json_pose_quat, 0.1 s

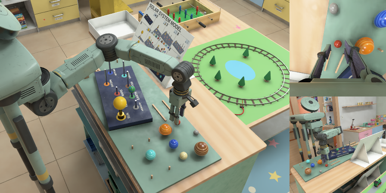R 679 -338 65, 0 0 -100, -100 -8 0, 40. Base. Camera -17 -914 1029, 48 55 -69, 75 -66 0
{"arm": {"position": [0.679, -0.338, 0.065], "rotation": [0.002, -0.735, 0.678, 0.001], "gripper": 0.040}, "base": [0.000, 0.000, 0.000]}

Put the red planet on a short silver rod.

{"arm": {"position": [0.679, -0.339, 0.053]}}
